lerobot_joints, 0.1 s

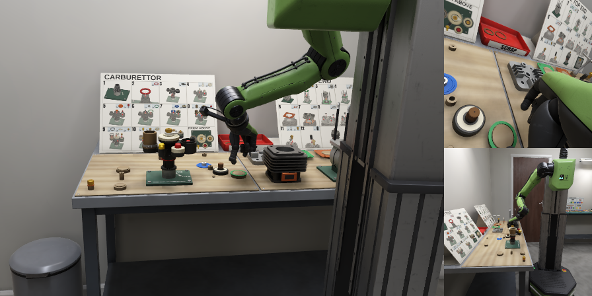R joints -39 36 114 -99 137, 138 -431 55, 0 -6 -100, -49 -87 5, 38, tips 15 10 114, 15 83 115, 6 44 74, -10 40 66. Torso joints 813. Base. Camera 220 719 414, -2 -96 -27, -100 1 4
{"j1.pos": -39.1, "j2.pos": 36.5, "j3.pos": 113.5, "j4.pos": -98.8, "j5.pos": 137.0, "grip.pos": 40, "thumb_x.pos": 15.3, "thumb_y.pos": 10.5, "thumb_z.pos": 114.3, "index_x.pos": 14.8, "index_y.pos": 83.4, "index_z.pos": 115.3, "middle_x.pos": 6.2, "middle_y.pos": 43.8, "middle_z.pos": 74.3, "ring_x.pos": -9.9, "ring_y.pos": 40.2, "ring_z.pos": 65.9, "t1.pos": 813.1, "forward.pos": 0.0, "left.pos": 0.0, "turn_left.pos": 0.0}

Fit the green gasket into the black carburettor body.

{"j1.pos": -38.8, "j2.pos": 36.1, "j3.pos": 112.5, "j4.pos": -97.8, "j5.pos": 136.7, "grip.pos": 40, "thumb_x.pos": 15.4, "thumb_y.pos": 10.5, "thumb_z.pos": 114.4, "index_x.pos": 14.9, "index_y.pos": 83.4, "index_z.pos": 114.7, "middle_x.pos": 6.2, "middle_y.pos": 43.8, "middle_z.pos": 73.9, "ring_x.pos": -9.9, "ring_y.pos": 40.2, "ring_z.pos": 65.4, "t1.pos": 813.1, "forward.pos": 0.0, "left.pos": 0.0, "turn_left.pos": 0.0}
